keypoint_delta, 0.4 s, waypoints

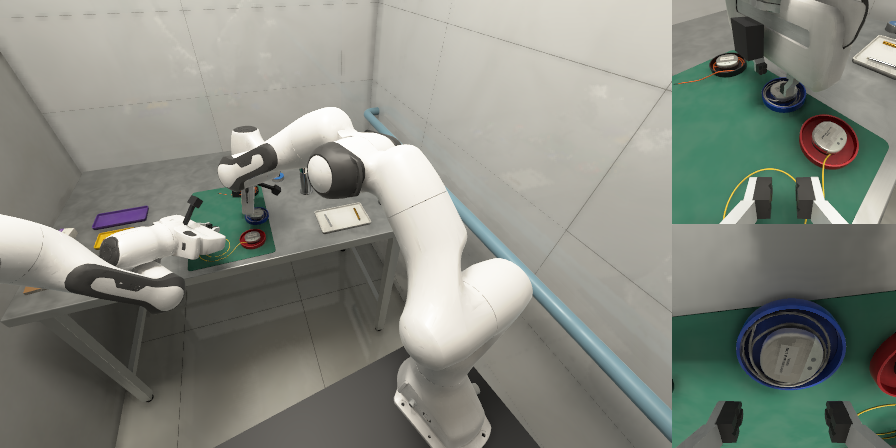R -306 664 829, -14 99 -3, 18 0 -98, 57. L -377 621 665, 44 45 78, 87 0 -49, 16. Camera 719, 0 67 74, 100 0 0

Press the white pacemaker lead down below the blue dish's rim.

R503494493550503515517504503 L500500500
